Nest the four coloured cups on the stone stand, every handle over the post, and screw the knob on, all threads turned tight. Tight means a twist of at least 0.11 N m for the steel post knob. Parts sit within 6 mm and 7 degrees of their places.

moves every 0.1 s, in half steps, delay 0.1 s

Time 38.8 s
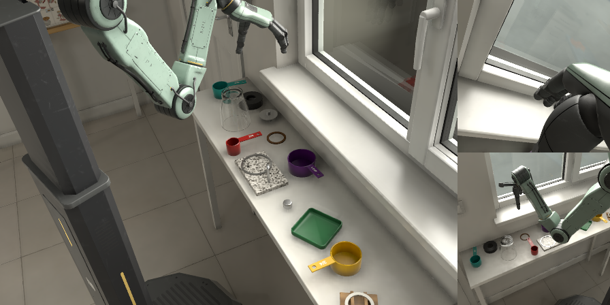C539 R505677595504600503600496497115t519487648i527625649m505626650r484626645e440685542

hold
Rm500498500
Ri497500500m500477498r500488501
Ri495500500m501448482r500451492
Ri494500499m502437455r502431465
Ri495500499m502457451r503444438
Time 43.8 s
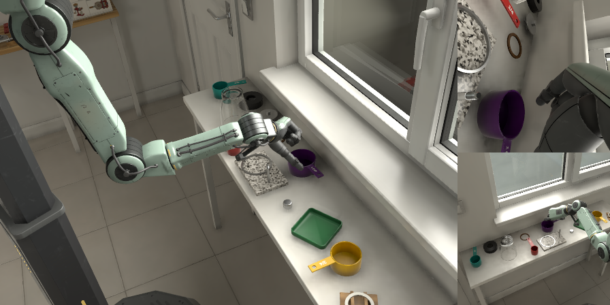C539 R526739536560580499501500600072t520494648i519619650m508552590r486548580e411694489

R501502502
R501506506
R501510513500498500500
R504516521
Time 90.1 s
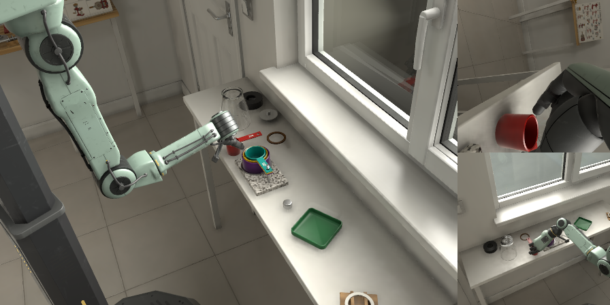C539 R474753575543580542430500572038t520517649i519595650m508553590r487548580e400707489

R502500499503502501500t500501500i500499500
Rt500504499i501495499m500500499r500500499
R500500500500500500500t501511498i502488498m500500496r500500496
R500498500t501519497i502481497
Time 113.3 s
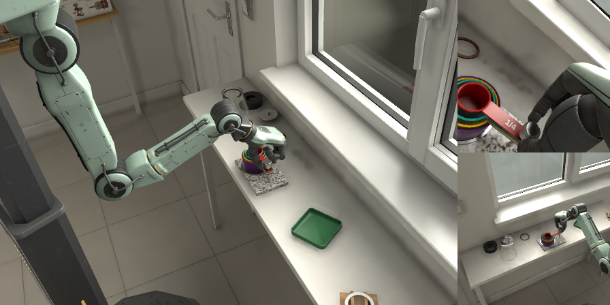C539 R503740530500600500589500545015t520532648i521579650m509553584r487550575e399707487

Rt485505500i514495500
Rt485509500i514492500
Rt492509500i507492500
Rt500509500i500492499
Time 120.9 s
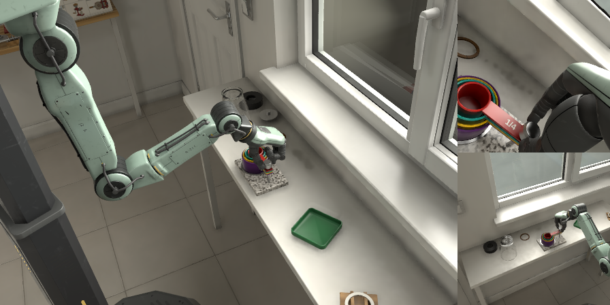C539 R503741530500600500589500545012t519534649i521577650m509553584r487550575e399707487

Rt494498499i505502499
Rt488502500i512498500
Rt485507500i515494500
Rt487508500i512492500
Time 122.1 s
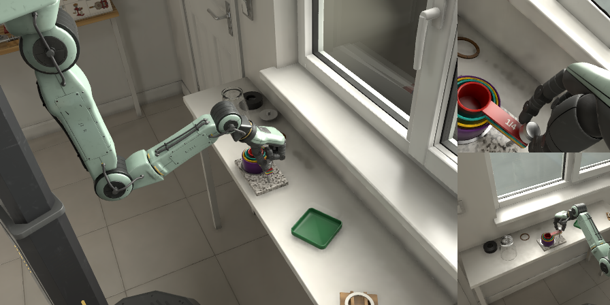C539 R503741530500600500589500545003t505540649i533570650m508553584r487550575e399707487

Rt512505498i494496497
Rt512505498i494495497
Rt511507498i494494498
Rt509508498i495493498
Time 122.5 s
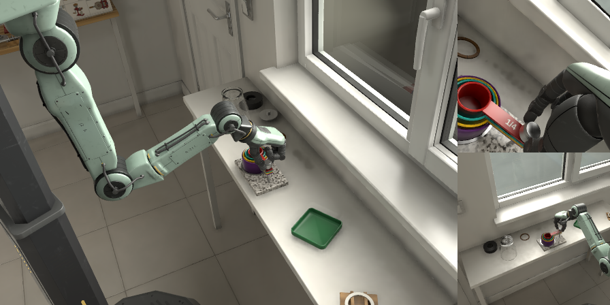C539 R503741530500600500589500545009t514536649i526575650m509553584r487550575e399707487

Rt504500500i496500500
Rt502497500i498503500
R500500500t501495500i500504500
Rt497497500i503503500
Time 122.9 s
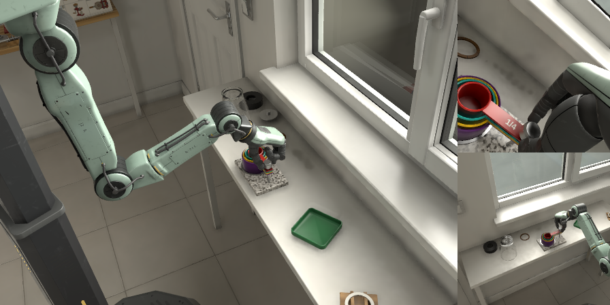C539 R503741530500600500589500545014t519533649i521578650m509553584r487550575e399707487

Rt491500500i510499500
Rt485505500i514495500
Rt486509500i514492500
Rt492509499i507492499
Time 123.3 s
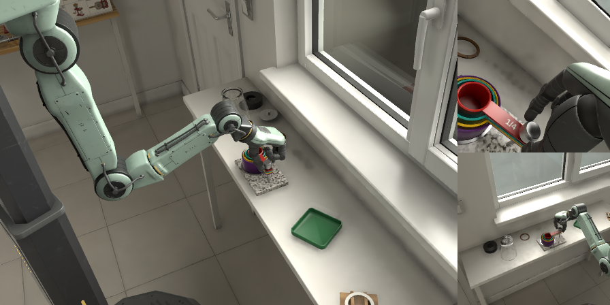C539 R503741530500600500589500545012t506534649i534576650m509553584r487550575e399707487

Rt500509499i500492499
Rt506509499i495491498
Rt508508499i495492498
Rt508505500i496495498
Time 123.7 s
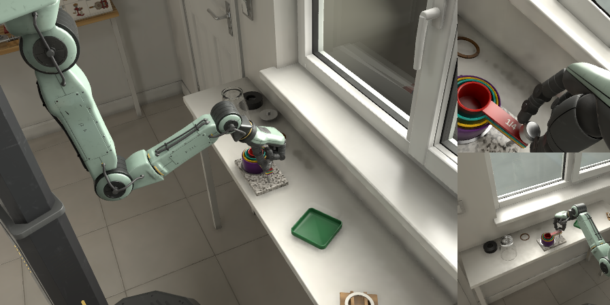C539 R503741530500600500589500545000t503542649i536568650m509553584r487550575e399707487

Rt508504500i496495498
Rt509504499i495496498
Rt510504499i494496498
Rt511504499i493496498
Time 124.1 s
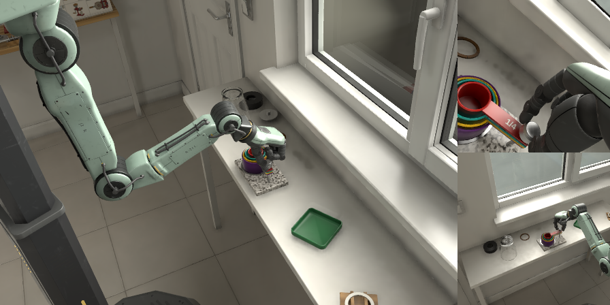C539 R503741530500600500589500545004t506539649i533571650m509553584r487550575e399707487

Rt512505499i493495498
Rt512506498i494494497
Rt511508498i495493498
hold
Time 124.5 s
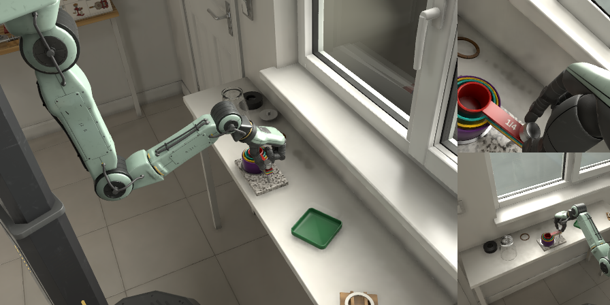C539 R503741530500600500589500545010t516535649i524575650m509553584r487550575e399707487

Rt503499500i498502500
Rt501496499i499504499
Rt499496499i501504499
Rt493498500i507501500
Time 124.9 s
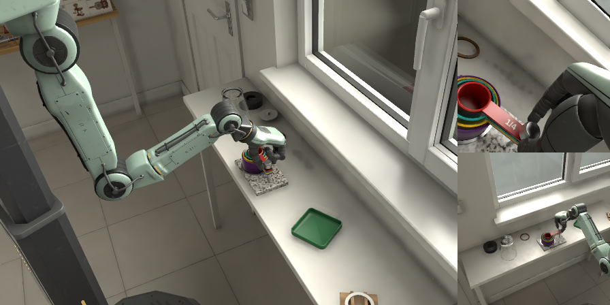C539 R503741530500600500589500545014t519532648i521578650m509553584r487550575e399707487

Rt487503500i513497500
Rt484508500i514493500
Rt489509500i510492500
Rt497509500i503492500
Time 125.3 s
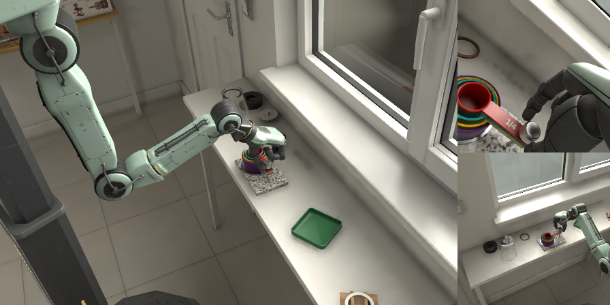C539 R503741530500600500589500545009t504536649i536575650m509553584r487550575e399707487

Rt504509500i497491499
Rt507509499i494491498
Rt508505500i495494498
Ri496495498
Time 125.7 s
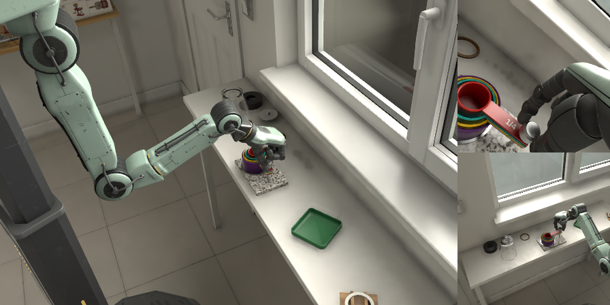C539 R503741530500600500589500545000t503542649i536568650m509553584r487550575e399707487

Rt509504500i496496498
Rt510504499i495496498
Rt511504499i493496498
Rt512505498i493495497
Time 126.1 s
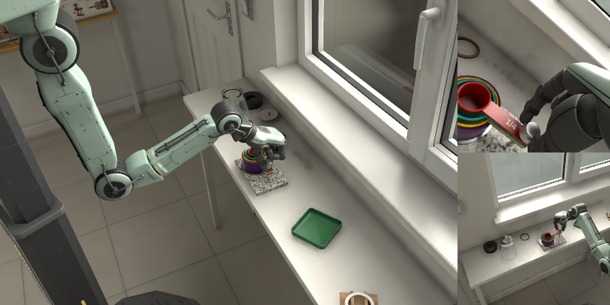C539 R503741530500600500589500545005t507539649i532572650m509553584r487550575e399707487

Rt512506498i493494497
Rt511508498i494493498
hold
Rt503500499i497500499
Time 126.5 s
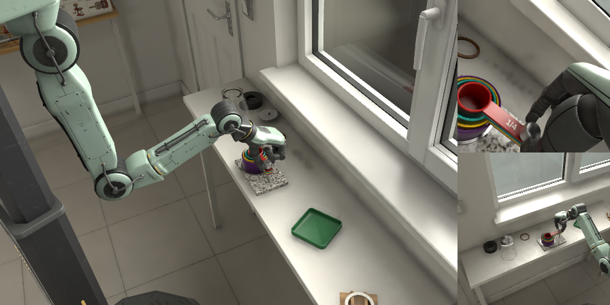C539 R503741530500600500589500545011t518534649i522576651m509553584r487550575e399707487

Rt501497499i499503499
Rt500496499i500504499
R500500500t496498500i505502500
Rt489502500i511499500
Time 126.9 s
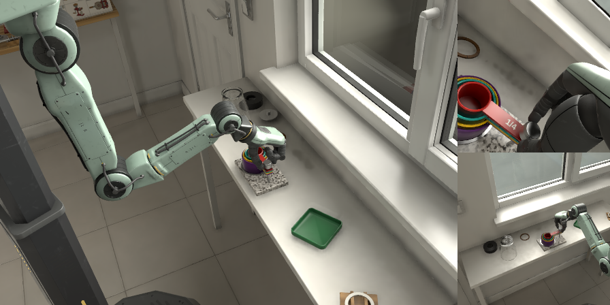C539 R503741530500600500589500545016t519531648i521579650m509553584r487550575e399707487

Rt484506500i514494500
Rt486509500i513492500
Rt494509500i506492500
Rt502509500i499492499
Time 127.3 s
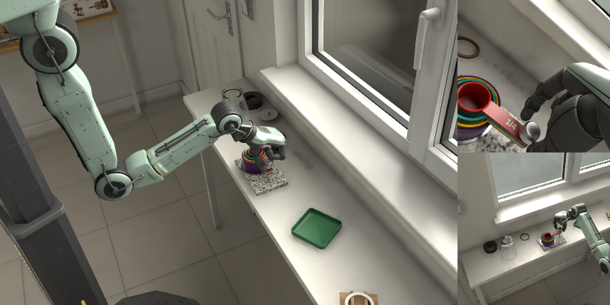C539 R503741530500600500589500545007t502537649i538573650m509553584r487550575e399707487

Rt507509499i495491498
Rt508506500i495493499
Rt508505500i496495499
Ri495496498
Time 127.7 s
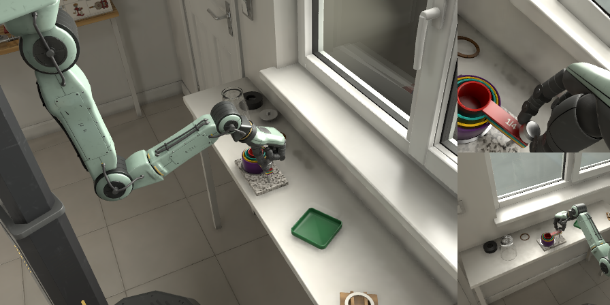C539 R503741530500600500589500545001t504541649i536568650m509553584r487550575e399707487

Rt509505499i495497498
Rt510505499i494497498
Rt512505498i494496498
Rt511505498i493495498
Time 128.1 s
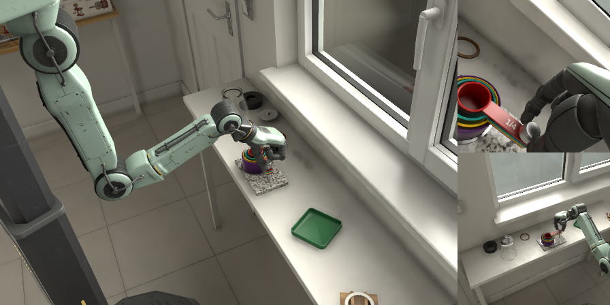C539 R503741530500600500589500545006t509538649i530572650m509553584r487550575e399707487

Rt511507498i494495498
Rt509508498i495494498
Rt505500499i497501499
Rt503498499i499503499
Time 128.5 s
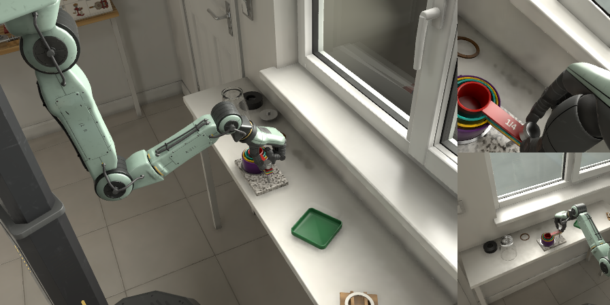C539 R503741530500600500589500545010t518535649i522575650m509553584r487550575e399707487

Rt501496500i499505500
Rt498497500i502503500
Rt492499500i508501500
Rt486504500i514496500
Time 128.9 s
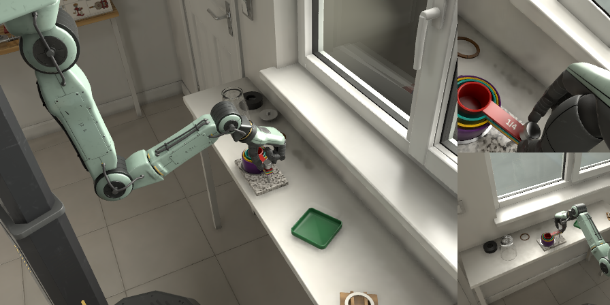C539 R503741530500600500589500545016t518531649i523579650m509553584r487550575e399707487

Rt485508500i514492500
Rt490509500i508492500
Rt498509499i501492499
Rt505509499i496491498
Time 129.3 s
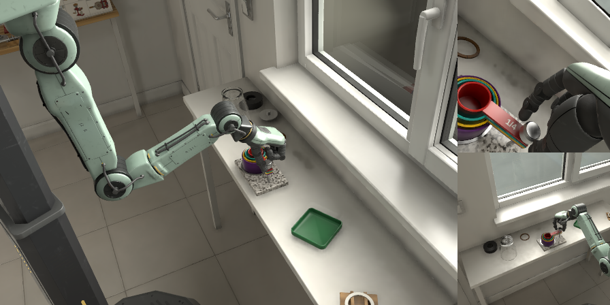C539 R503741530500600500589500545004t501539649i538571650m509553584r487550575e399707487

Rt508509499i495491498
R500500500t508505500i496495499
Rt508504500i496496499
Rt509504499i495497498
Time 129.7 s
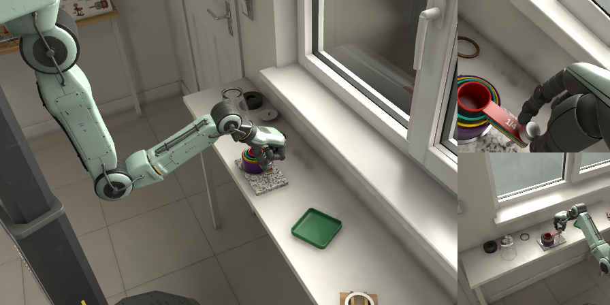C539 R503741530500600500589500545000t504541649i535568650m509553584r487550575e399707487

Rt510504499i495497498
Rt511504499i494497498
Rt511505499i493496498
Rt511506498i493495498
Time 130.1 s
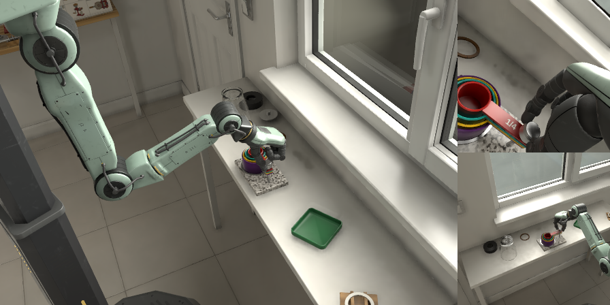C539 R503741530500600500589500545007t510537649i529573650m509553584r487550575e399707487

Rt510507498i494494498
Rt509508498
Rt504499500i498501500
Rt502496500i500504500
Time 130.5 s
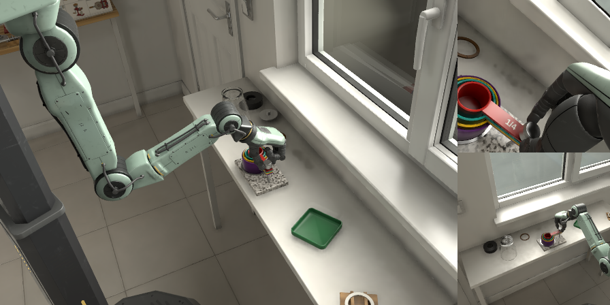C539 R503741530500600500589500545011t519535649i521576650m509553584r487550575e399707487

Rt500496500i501504500
Rt494498500i505502500
Rt487502500i511498500
Rt484507500i514494500
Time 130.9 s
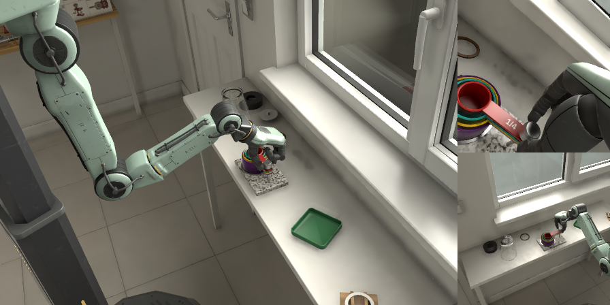C539 R503741530500600500589500545016t516531649i525579650m509553584r487550575e399707487

Rt487509499i512492499
Rt496509499i505492499
Rt503509500i498492499
Rt507509499i494491498
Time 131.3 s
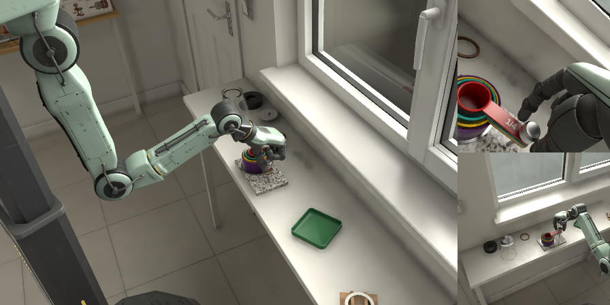C539 R503741530500600500589500545002t502541649i538570650m509553584r487550575e399707487

Rt508506500i495494499
Rt508505500
Rt509504500i496495498
Rt510504499i495496498
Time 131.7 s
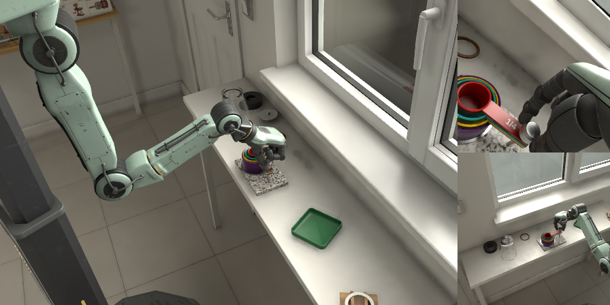C539 R503741530500600500589500545001t504541649i535569650m509553584r487550575e399707487

Rt511504498i494496497
Rt512504498i493496497
Rt512505498i493495497
Rt511507498i494494498
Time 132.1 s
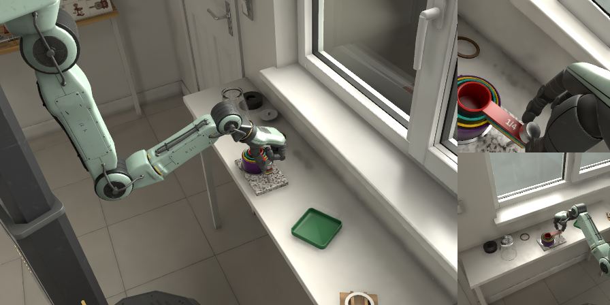C539 R503741530500600500589500545008t511536649i528574650m509553584r487550575e399707487

Rt509508498i495493498
Rt504500500i496500500
Rt502497500i498503500
Rt501496500i500504500
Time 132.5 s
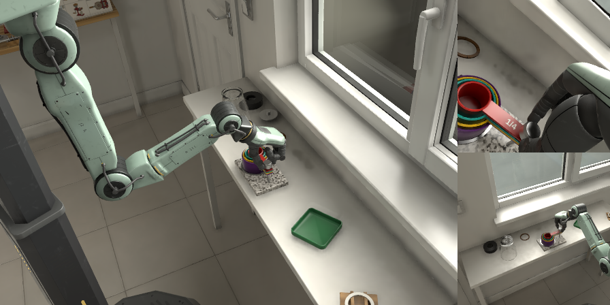C539 R503741530500600500589500545012t519534649i521577650m509553584r487550575e399707487

Rt497497500i503503500
Rt491500500i510500500
Rt485505500i514495500
Rt485509500i514492500
